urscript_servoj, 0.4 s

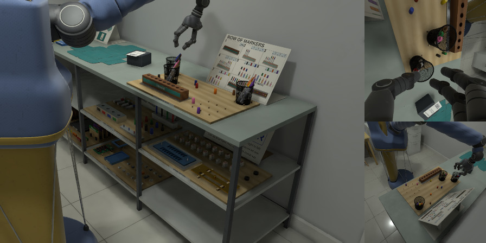R joints -38 124 14 77 -64 55 -13, 713 -701 997, -3 40 -92, -40 84 37, 32, tips 0 -22 177, 15 45 178, -15 21 178. Torso joints 610. Base. Camera -1257 -493 1462, 90 -11 -43, -10 -99 4
servoj([-0.6673, 2.1616, 0.2527, 1.3407, -1.1160, 0.9531, -0.2200])
rq_move(201)
set_thumb([0.000, -0.022, 0.177])
set_index([0.015, 0.045, 0.178])
set_middle([-0.015, 0.021, 0.178])
set_torso([0.610])
set_base([0.000, 0.000, 0.0000])

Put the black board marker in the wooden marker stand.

servoj([-0.7106, 2.1569, 0.2435, 1.3009, -1.0784, 0.9745, -0.2599])
set_index([0.015, 0.044, 0.178])
set_middle([-0.015, 0.021, 0.179])
set_base([0.000, 0.000, 0.0001])
